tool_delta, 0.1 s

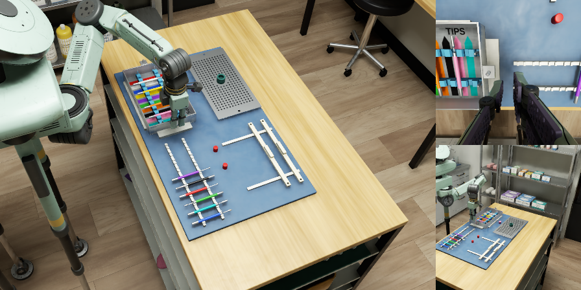R -63 1174 1002, 0 100 1, 41 1 -91, 15. Base. Camera 1289, 5 79 61, 100 -6 0

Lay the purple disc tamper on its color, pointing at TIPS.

R496557503499500500505 B500500500
